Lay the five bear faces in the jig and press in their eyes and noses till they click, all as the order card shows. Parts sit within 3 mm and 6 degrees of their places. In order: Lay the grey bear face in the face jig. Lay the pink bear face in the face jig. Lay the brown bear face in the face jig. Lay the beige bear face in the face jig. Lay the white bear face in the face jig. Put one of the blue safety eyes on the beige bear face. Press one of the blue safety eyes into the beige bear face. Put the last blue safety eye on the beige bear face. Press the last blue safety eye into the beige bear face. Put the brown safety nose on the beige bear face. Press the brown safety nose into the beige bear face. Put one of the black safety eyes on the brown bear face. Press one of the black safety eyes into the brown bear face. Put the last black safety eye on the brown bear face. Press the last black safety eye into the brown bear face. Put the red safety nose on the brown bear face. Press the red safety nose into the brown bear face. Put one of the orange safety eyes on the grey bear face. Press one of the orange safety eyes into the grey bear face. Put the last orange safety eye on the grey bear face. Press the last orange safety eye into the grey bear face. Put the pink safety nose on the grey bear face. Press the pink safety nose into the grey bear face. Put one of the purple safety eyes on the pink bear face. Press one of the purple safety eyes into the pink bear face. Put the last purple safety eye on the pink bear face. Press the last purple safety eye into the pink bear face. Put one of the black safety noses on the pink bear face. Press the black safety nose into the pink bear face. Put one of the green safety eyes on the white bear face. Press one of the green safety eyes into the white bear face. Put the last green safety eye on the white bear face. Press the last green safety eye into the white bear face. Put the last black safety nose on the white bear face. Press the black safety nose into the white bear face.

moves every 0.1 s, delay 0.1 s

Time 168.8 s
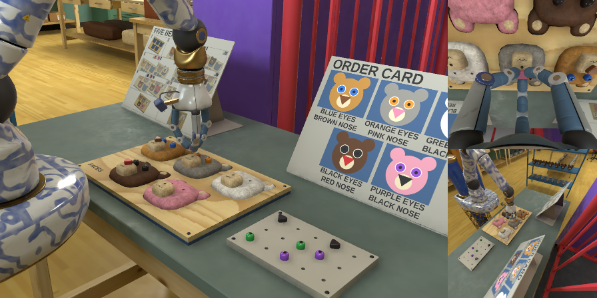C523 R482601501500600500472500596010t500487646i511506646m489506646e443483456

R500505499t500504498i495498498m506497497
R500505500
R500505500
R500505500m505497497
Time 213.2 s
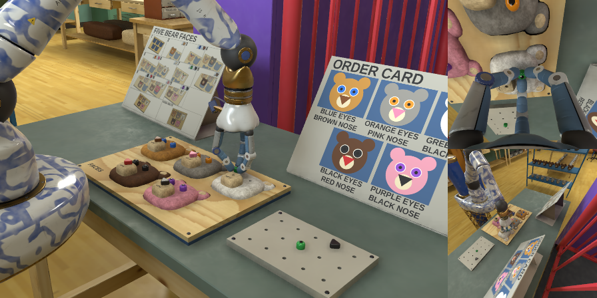C523 R508608486500600500599500513011t500486646i512506646m488506646e452491462

R500504500
Rt500506497
hold
hold
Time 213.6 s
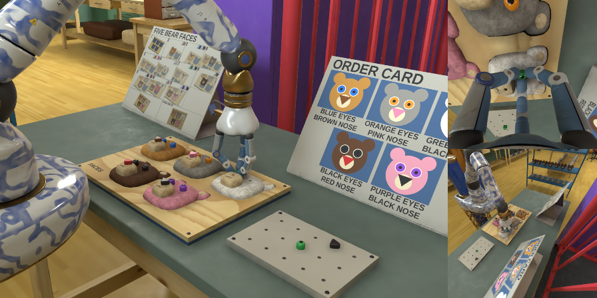C523 R508610486500600500599500513011t500487646i511507646m488506646e453492462

Rt500503499i496498498m504497498
Rt500501500i499500500m501500500
Rt500499500i501500500m499500500
Rt500498500i501501500m499501500
Ri502501500m498501500
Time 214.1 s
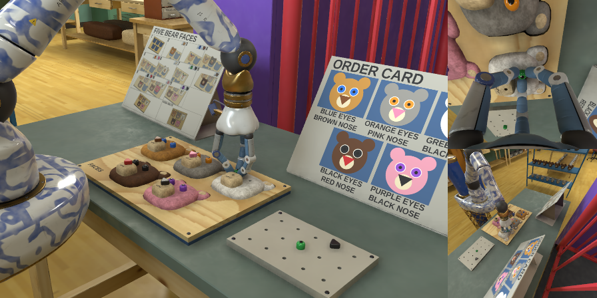C523 R508610486500600500599500513015t500484646i513507646m486507647e453492462

Rt500498500
hold
Ri502501500m499501500
R500498500t500499500
R500492500m499501500
R500490500t500499500
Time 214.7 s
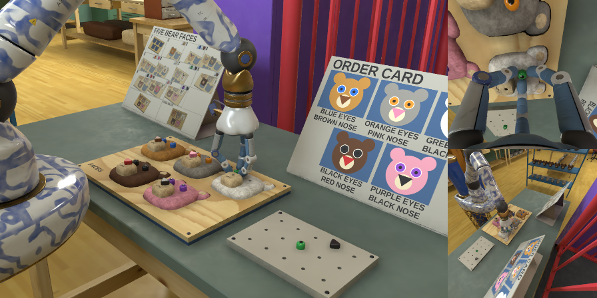C523 R508608486500600500599500513019t500483646i515509646m485508647e452491462

hold
hold
hold
Rt500504500i496498500m505498500
hold
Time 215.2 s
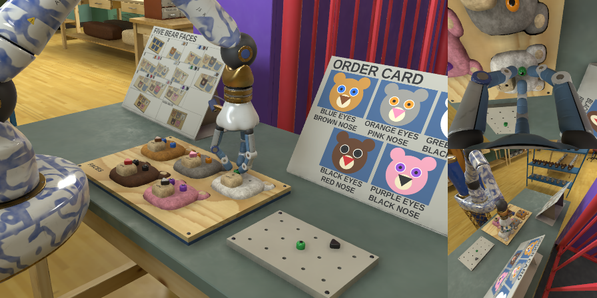C523 R508607486500600500599500513020t500482646i516509647m484509647e452491462

R500501500t500504500i496498500m505497500
R500502500t500504500i496497500m505497500
R500503500t500504500i496497500m505497500
R500505500t500504500i495497500m505497500
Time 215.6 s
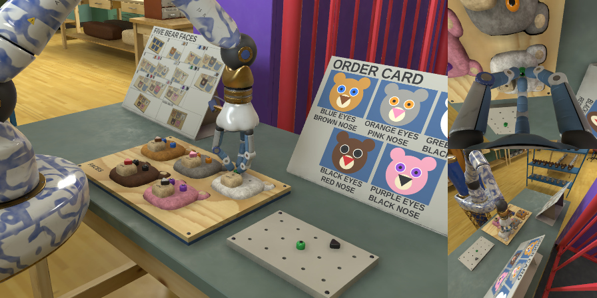C523 R508607486500600500599500513009t500487646i511506647m490506647e452491462

R500507500t500504500i495498499m501500499
R500509500t500502499i496498498m504498498
R500510500500500500500t500505497i492496495m508495495
hold
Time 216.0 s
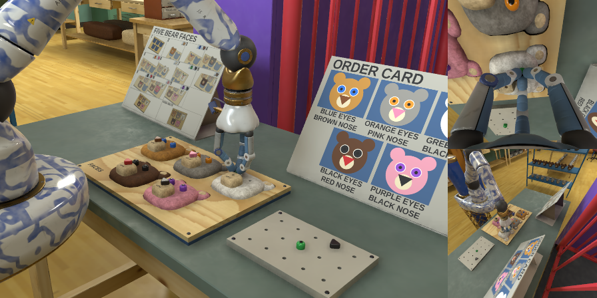C523 R508608486500600500599500513004t500490646i509504647m491505646e452491462

Ri493497496
hold
R499507500t500504498m508496497
R499500500t500501499i496499498m504498498
R499492500t500496500i502502500m498502500
R501486496500498500500t500493501i506504500m493504500
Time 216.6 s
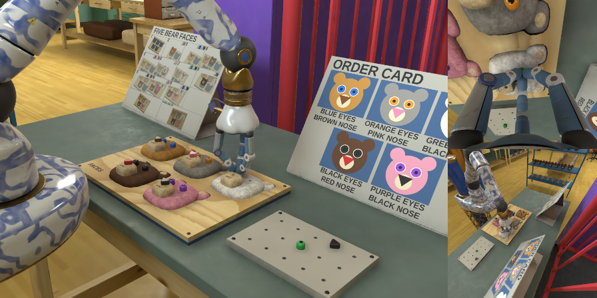C523 R508608486500600500599500513003t500490645i508504646m492504646e452491462

R504482489500494500500t500493501i507505501
R510488474500487500500i505503501
R518495459500479500500
R522500447499472501500
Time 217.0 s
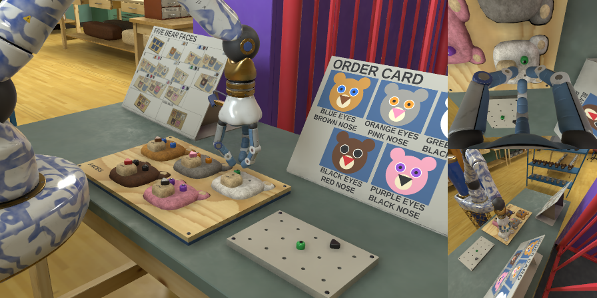C523 R511602478501600500596499527017t500483646i514508646m486508646e453488454

R524503441499469500500
R524504440500466500500
R524504439500464500500
R525504440499464500500
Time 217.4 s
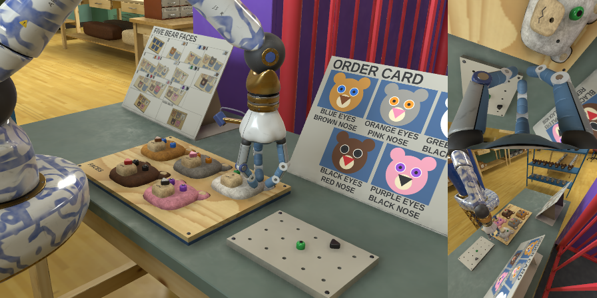C523 R521603456500600500578500563018t500483646i515508646m485508646e458490443

R524505441499465500500
R521504448499469500500
R517503458500472499500
R512502471500479499500
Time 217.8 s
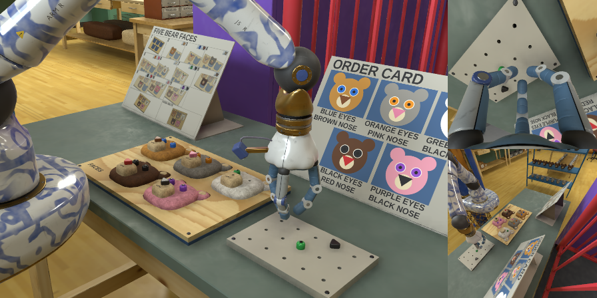C523 R532605432500600500537500593018t500483646i515508646m485508646e465495428

R507502482499486500500
R504500492499493500500
hold
hold
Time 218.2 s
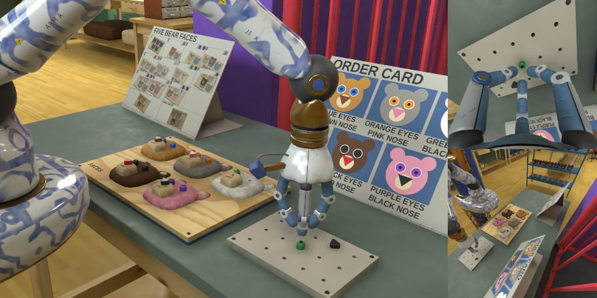C523 R535606423500600500515500599018t500483646i515508646m485508646e468498422

hold
R500504501
R499509500
R500516500
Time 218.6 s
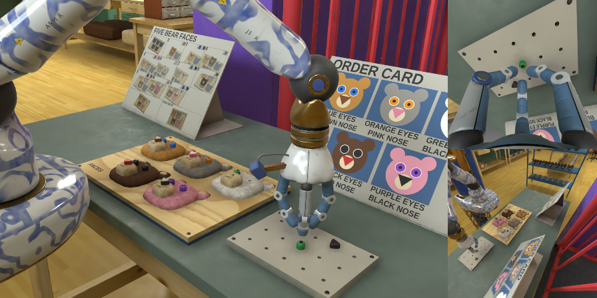C523 R535606423500600500515500599018t500483646i515508646m485508646e468498422

R500520500
R500518501
R500512500
R500506500
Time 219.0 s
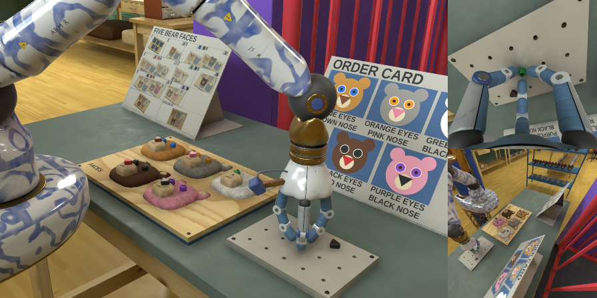C523 R535614423500600500515500599018t500483646i515508646m485508646e470502422

hold
hold
Rt500504500i497498500m504498500
hold
Rt500504500i496498500
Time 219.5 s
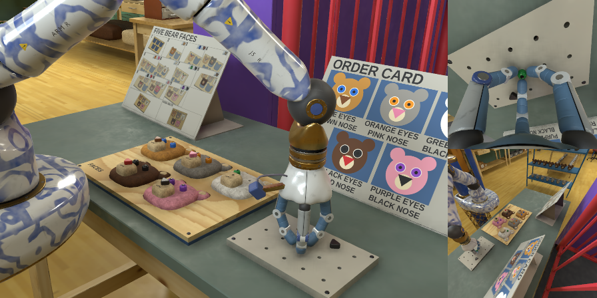C523 R535615423500600500515500599015t500485646i513508646m487507646e471502422

Rt500501500i499500500m501500500
Rt500506497i492496496m507496496
Rt500511494i486492491m514492491
Rt500514492i482490488m518489488
Ri483490489m517490489
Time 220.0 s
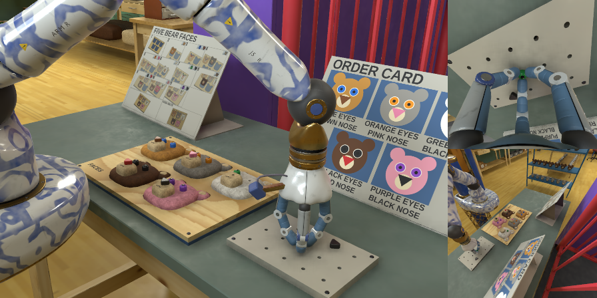C523 R535615423500600500515500599011t500487646i512507646m489507646e471502422

R500500500
R500498500
R500496500
R499494500
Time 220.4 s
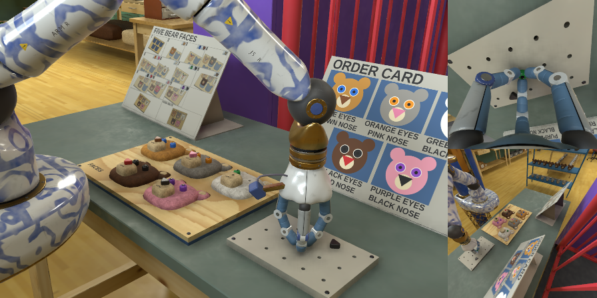C523 R536614423500600500515500599010t500488645i511507645m489506645e471502422

R499492500
R500490500
R500485500
R500478501
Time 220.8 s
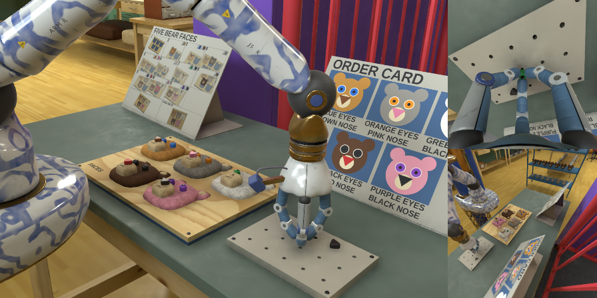C523 R535610423500600500515500599010t500488645i511507645m489506645e469500422

R496473510
R491470527
R486475543
R483486553
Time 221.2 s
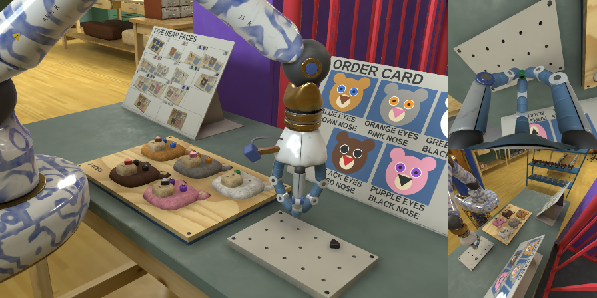C523 R532599433500600500515500599010t500488645i511507645m489506645e463492427

R482495558
R482499559
R481500560
R480500559501500500500
